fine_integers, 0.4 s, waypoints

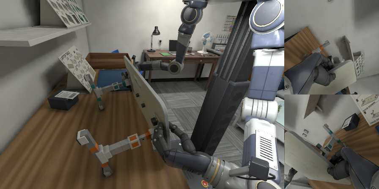R 416 -219 940, -10 99 -10, 98 8 -20, 10, tips 14 35 124, 20 60 125, 3 60 125, -13 59 121, -28 56 109. L 415 276 1032, 5 -98 20, -98 -1 20, 8, tips 13 -35 123, 21 -56 124, 4 -60 125, -13 -59 122, -28 -58 109. Base. Camera 566 520 1298, -26 -82 -51, -96 27 5
41627,-21851,94048,-13077,-11756,-9486,994,1399,3503,12392,1966,6004,12532,311,5990,12525,-1291,5927,12131,-2771,5581,10919,41509,27584,103225,11651,-9027,11776,806,1265,-3488,12346,2132,-5606,12438,423,-5984,12516,-1251,-5945,12161,-2847,-5769,10917,0,0,0

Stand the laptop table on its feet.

42050,-21810,97155,-13614,-10571,-8296,0,1794,6546,11020,1976,4266,11838,466,5019,12123,-1192,5411,12027,-2765,5577,10920,43346,27538,105974,12322,-7759,10730,0,1973,-6298,11044,2032,-4506,11938,477,-4929,12039,-1251,-5445,11961,-2724,-5556,10845,-9,6,-1
